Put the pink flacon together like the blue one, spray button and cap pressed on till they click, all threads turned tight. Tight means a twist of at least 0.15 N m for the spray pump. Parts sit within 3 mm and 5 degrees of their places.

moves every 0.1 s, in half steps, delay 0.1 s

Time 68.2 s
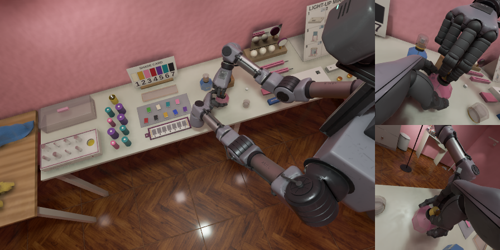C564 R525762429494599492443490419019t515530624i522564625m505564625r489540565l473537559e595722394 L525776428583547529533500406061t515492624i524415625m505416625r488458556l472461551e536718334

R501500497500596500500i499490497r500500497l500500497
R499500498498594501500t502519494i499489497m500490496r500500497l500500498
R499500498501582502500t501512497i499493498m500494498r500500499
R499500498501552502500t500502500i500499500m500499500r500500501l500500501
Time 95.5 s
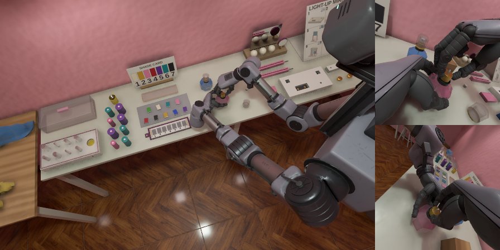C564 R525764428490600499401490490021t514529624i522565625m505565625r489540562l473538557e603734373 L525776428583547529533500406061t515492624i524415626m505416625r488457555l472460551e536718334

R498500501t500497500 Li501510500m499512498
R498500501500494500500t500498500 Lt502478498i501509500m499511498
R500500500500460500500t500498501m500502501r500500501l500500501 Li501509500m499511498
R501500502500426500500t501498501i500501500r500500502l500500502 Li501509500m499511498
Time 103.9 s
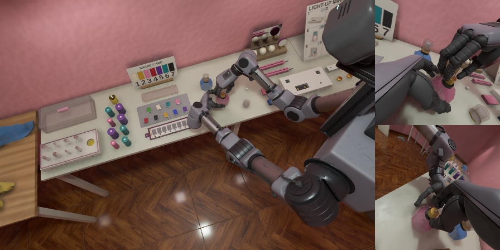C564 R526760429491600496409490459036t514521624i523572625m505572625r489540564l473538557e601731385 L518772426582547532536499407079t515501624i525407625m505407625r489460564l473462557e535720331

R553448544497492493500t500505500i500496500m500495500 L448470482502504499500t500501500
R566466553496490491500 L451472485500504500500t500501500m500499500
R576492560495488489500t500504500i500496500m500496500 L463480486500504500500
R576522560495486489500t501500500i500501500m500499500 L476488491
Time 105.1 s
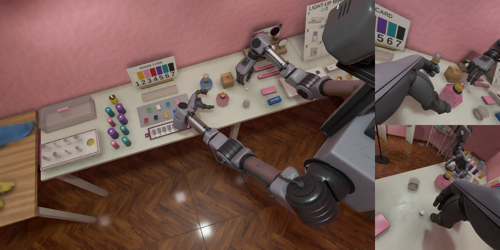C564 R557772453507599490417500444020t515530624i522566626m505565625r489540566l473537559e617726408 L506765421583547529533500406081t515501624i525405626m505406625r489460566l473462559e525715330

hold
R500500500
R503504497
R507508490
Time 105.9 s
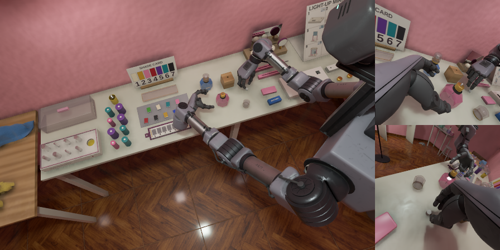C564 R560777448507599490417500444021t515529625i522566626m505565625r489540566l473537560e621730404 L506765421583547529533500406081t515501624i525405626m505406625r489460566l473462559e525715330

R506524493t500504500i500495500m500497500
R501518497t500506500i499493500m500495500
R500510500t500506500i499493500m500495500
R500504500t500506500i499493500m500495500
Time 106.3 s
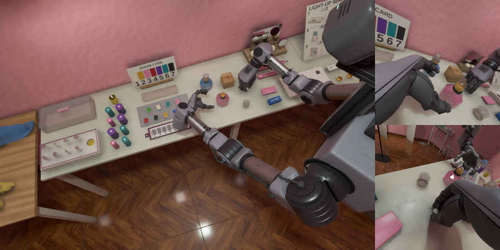C564 R561781447507599490417500444013t515533625i522560626m505562625r489540566l473537560e622731403 L506765421583547529533500406081t515501624i525405626m505406625r489460566l473462559e525715330

Rt500505500i499493500m500495500
Rt500500499i500498499m500495500
Rt500505498i500495498m500499499
Rt501513496i499493497m500497498r500501499l500500498
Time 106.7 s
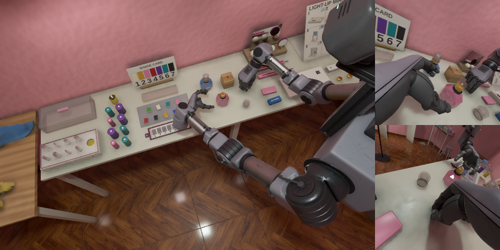C564 R561781447507599490417500444007t515534625i521556626m505557626r489540566l473537560e622731403 L506765421583547529533500406081t515501624i525405626m505406625r489460566l473462559e525715330

Rt502519494i499490497m500495497r500500497
R500498500m500493497l500500497
R500494500r500500497
R497482497i499490496r500500497l500500498
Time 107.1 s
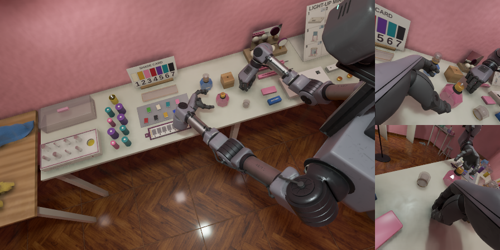C564 R561781447507599490417500444005t515537624i521556626m505558625r489540563l473537557e622731403 L506765421583547529533500406081t515501624i525405626m505406625r489460566l473462559e525715330

R489466494r500500497l500500498
R474450488500504500500
R457434478499508503500r500501497l500500498
R442428469499510503500 L500500500
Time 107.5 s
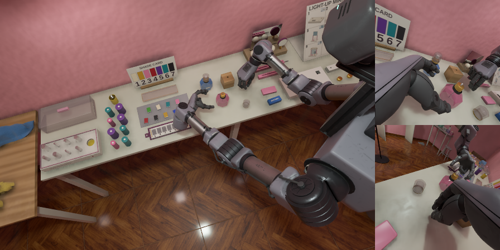C564 R556770445506599490416499446005t515537624i521555626m505557625r489540559l473537554e619731402 L506765422583547529533500406081t515501624i525405626m505406625r489460566l473462559e525715330

R432432463499512503500r500501498l500501498
R422442459497512503500
R415452453497514503500r500501499l500501498
R414466452497514503500
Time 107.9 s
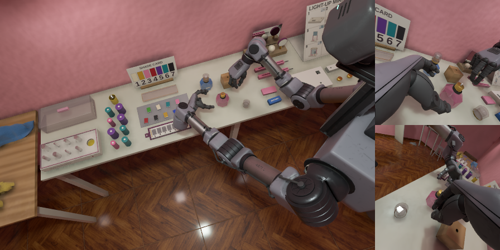C564 R540758436503599488411497454005t515537624i521555626m505557625r488541557l473538552e607729395 L506765422584547529533500406081t515501624i525405626m505406625r489460566l473462559e525715330

R420480455497514503500
R436492466499512503500r500501499l500501499
R462502480
R480504489501502502500
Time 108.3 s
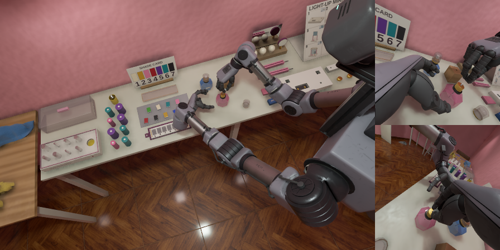C564 R527755429500599487408495461005t515537624i521555626m505557625r488542556l472539551e599728389 L506765421583547529533500406081t515501624i525405626m505406625r489460566l473462559e525715330

hold
hold
hold
R502504499
R502508499
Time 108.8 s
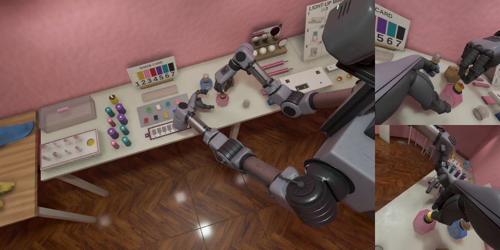C564 R525756428499599487408495462005t515537624i521555626m505557625r488543556l472540551e598727387 L506765421583547529533500406081t515501624i525405626m505406625r489460566l473462559e525715330

R502510499
R502510499
R502510499
R500510500
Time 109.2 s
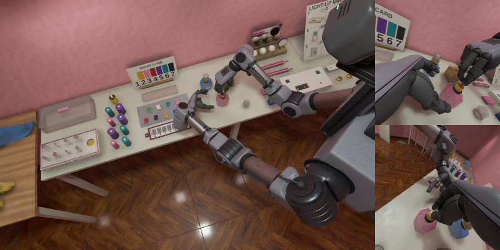C564 R526758428499599487408495462005t515537624i521555626m505557625r488543556l472540551e598728387 L506765421583547529533500406081t515501624i525405626m505406625r489460566l473462559e525715330

R500508500
R500504500
R500502500
hold
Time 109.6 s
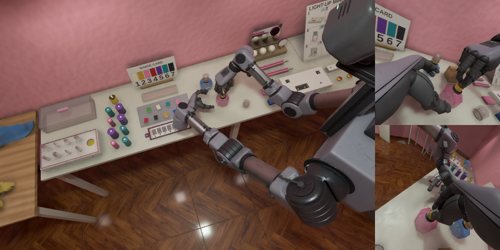C564 R526759428499599487408495462005t515537624i521555626m505557625r488543556l472540551e598728387 L506765421583547529533500406081t515501624i525405626m505406625r489460566l473462559e525715330

hold
R500500500500504500500t502512496i499493497m500494497l500501500
R500500500500508500500t501504499i500498499m500498499
Rt500499500i500501500m500501500l500499500
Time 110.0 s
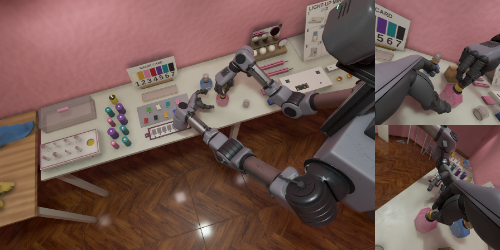C564 R526759428499599487407495463005t515536625i521556626m505557625r488543556l472540551e598728387 L506765422583547529533500406081t515501624i525405626m505406625r489460566l473462559e525715330

Rl500499500
Rt500499500m500501500
Ri500501500m500501500
R500494500t500497500i500503500m500503500
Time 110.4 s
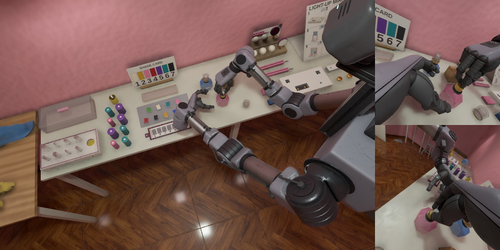C564 R526759428499599487406495465009t515534625i521558626m505559625r488543556l472539551e599729386 L506765421583547529533500406081t515501624i525405626m505406625r489460566l473462559e525715330

R502488499t500494500i501509500m500507500r500499503l500499503
R503482501t500491500i501511499m500510500r500498506l500499504
R507480501504500500500t500490500i501511500m500511500r500497507l500498505
R521486502511498499500t500490500i501510500m500510500r500499505l500499505
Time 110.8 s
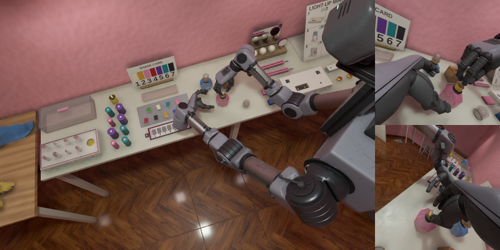C564 R526756428499599488407495465025t515527625i522567625m505568625r488541560l473538554e598728386 L506765421583547529533500406081t515501624i525405626m505406625r489460566l473462559e525715330

R531496501515496500500t500490500i501509500m500510500r500500504l500500504
R532500503514496498500t500492500i501508500m500508500l500500503
R525502502512498497500m500504500r500500502
R512500501506498499500i500502500
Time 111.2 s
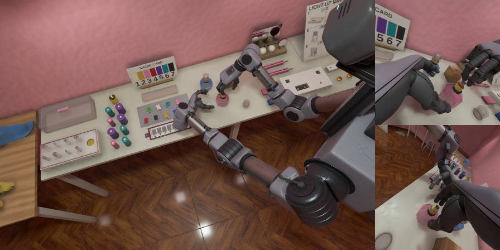C564 R532755429500600499407500463049t515515625i523579626m505580625r489540565l473537559e601731382 L506765421584547529533500406081t515501624i525405626m505406625r489460566l473462559e525715330

hold
R501500502
hold
hold
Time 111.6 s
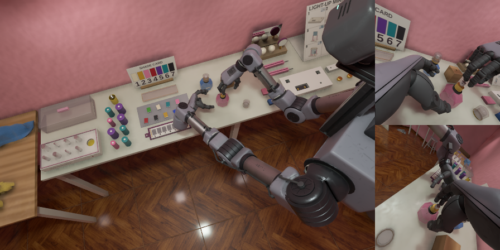C564 R533755429500600499408500462050t515515625i523579626m505580625r489540566l473537559e601732382 L506765421583547529533500406081t515501624i525405626m505406625r489460566l473462559e525715330

hold
R500504500
R500510500
R503514501
R505516502
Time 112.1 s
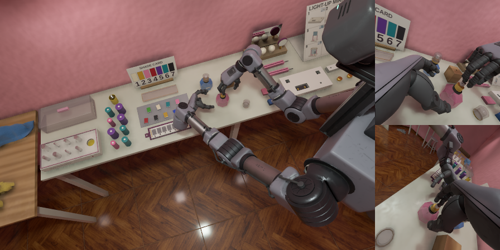C564 R533757429500600499408499462050t515515625i523579626m505580625r489540566l473537559e602732382 L506765421583547529533500406081t515501624i525405626m505406625r489460566l473462559e525715330

R507520501
R510524502m500499501
R512528503
R515530504
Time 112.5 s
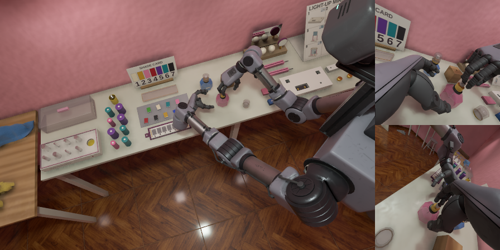C564 R533758429497600499408497461050t515515625i523579626m505581623r489540566l473537559e604733382 L505765421583547529533500406081t515501624i525405626m505406625r489460566l473462559e525715330

R515530504m500498503
Rm500498504
Rm500497505
R512526503
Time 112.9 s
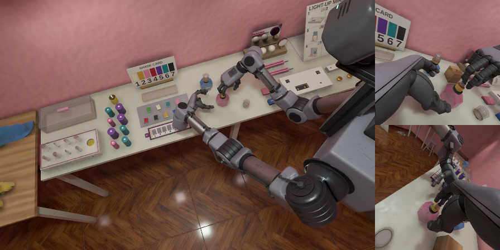C564 R533758429496600499408496461050t515514625i523579626m505581623r489540566l473537559e604733382 L505765421583547529533500406081t515501624i525405626m505406625r489460566l473462559e525715330

R510518502
R504508500m500497505
R502496499
R499488498m500497503
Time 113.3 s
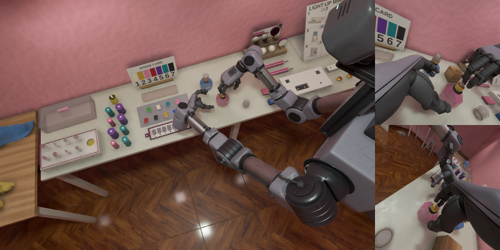C564 R533757429497600499408497461050t515514625i523579626m505580627r489540566l473537559e603732382 L506765422583547529533500406081t515501624i525405626m505406625r489460566l473462559e525715330

R499490498
Rm500499499
Rm500501497
Rm500502497
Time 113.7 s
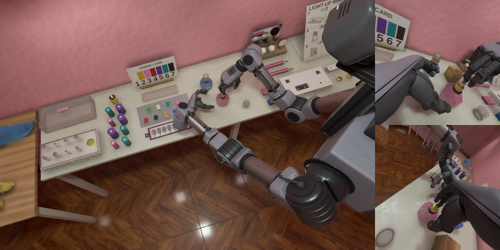C564 R533755429500600499408499462049t515514625i523579626m505577627r489540566l473537559e602732382 L506765422583547529533500406081t515501624i525405626m505406625r489460566l473462559e525715330

hold
R503498503495502498500t500499500i500501500m500502500
R508496503490504498500
R518494505480508496500m500501500
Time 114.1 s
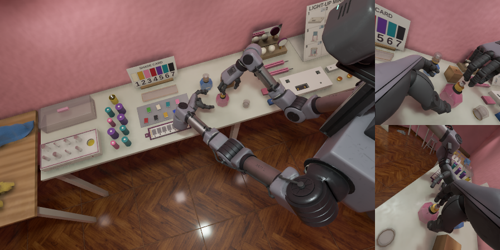C564 R534755429501600496407499463051t515514625i523580626m505580626r489540566l473537559e602731384 L506765421583547529533500406081t515501624i525405626m505406625r489460566l473462559e525715330

R525494506473512495500
R529496511469514495500
R529498511466514494500
R528502509464514494500
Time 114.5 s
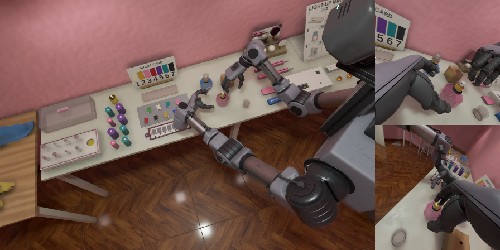C564 R539754430503597477404496471051t515514625i523580626m505580625r489540566l473537559e607732390 L506765422583547529533500406081t515501624i525405626m505406625r489460566l473462559e525715330

R528506509464514494500
R531512510466514494500
R533516509466514494500
R532522507464514494500
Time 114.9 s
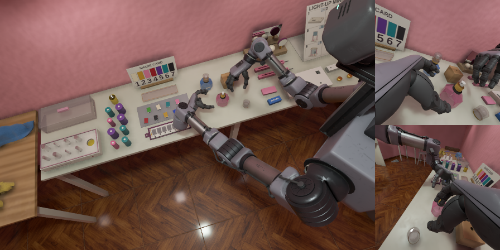C564 R546755431504587451401495484051t515514625i523580626m505580625r489540566l473537559e618731400 L506765422583547529533500406081t515501624i525405626m505406625r489460566l473462559e525715330

R530526508464514494500
R530530508466514494500
R531534510467516495500
R530540508469514495500
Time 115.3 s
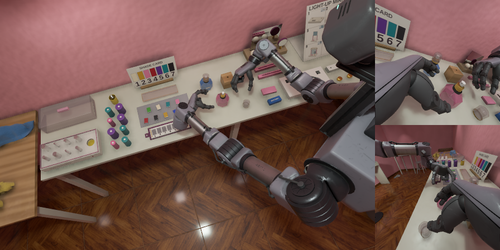C564 R552761432501571430400497496051t515514625i523580626m505580625r489540566l473537559e626730405 L506765422583547529533500406081t515501624i525405626m505406625r489460566l473462559e525715330

R528542507471512494500
R520534504476510496500
R512522503486506498500
R507512501493504499500
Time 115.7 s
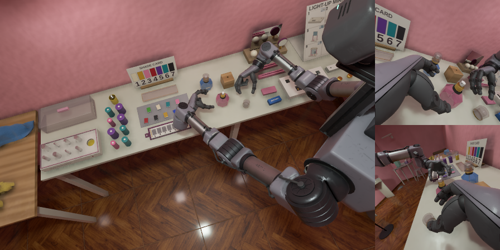C564 R556767432498558419400500503051t515514625i523580626m505580625r489540566l473537559e628729407 L506765422583547529533500406081t515501624i525405626m505406625r489460566l473462559e525715330

hold
hold
hold
R498508492
R500516485502498499500
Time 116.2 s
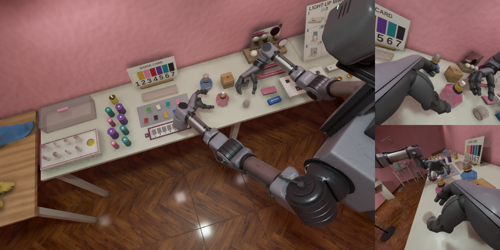C564 R557768433497557418400500504051t515514625i523580626m505580625r489540566l473537559e629729408 L506765421583547529533500406081t515501624i525405626m505406625r489460566l473462559e525715330

R501526473
R500532467
R499530465501500502500
R498524472t500502500i500498500m500498500
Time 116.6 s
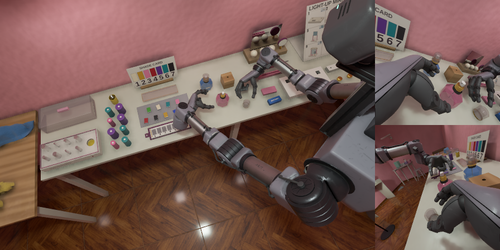C564 R557773428498557418400501503051t515514625i523580626m505580625r489540566l473537559e629732404 L506765422583547529533500406081t515501624i525405626m505406625r489460566l473462559e525715330

R500516480t500505500i500495500m500495500
R499510489i500495500m500495500
R499504494t500505500i499494500m500495500
R499500498t500505500i499494500m500495500
